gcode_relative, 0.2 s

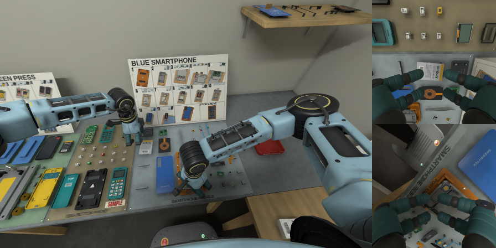R 292 -61 34, -3 -4 -100, 76 64 -5, 10, tips 19 -13 109, 19 13 109, -19 13 109, -19 -13 109. L 512 157 75, 0 0 -100, 100 -2 0, 31, tips 19 23 109, 19 -24 109, -19 -24 109, -19 24 109. Base. Head -8 50. Camera 130 -9 600, 64 -8 -77, -13 -99 0

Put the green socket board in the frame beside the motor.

T1 G91 G1 X14.7 Y-37.5 Z1.1 A0.5 B-1.0 C10.5 S10.6
T2 G91 G1 X0.0 Y-0.3 Z0.0 A0.0 B0.0 C0.0 S30.6
